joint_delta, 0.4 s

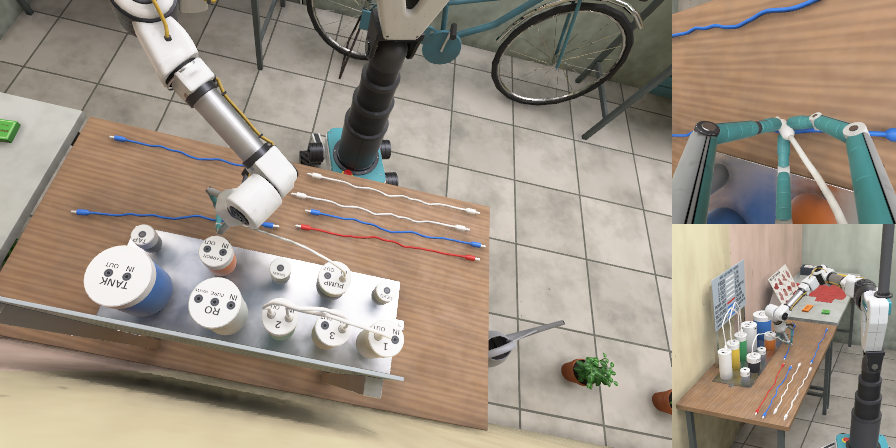R joints 92 64 -121 106 81 -90 1, 410 -494 47, -36 -33 -87, 64 59 -49, 9, tips 0 -10 198, 10 5 199, -11 6 199. Torso joints 368. Base. Camera 808 -358 909, -36 17 -92, 13 98 13

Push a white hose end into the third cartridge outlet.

R547532539534536468498499t500515494i479488490m522488490 B500500500
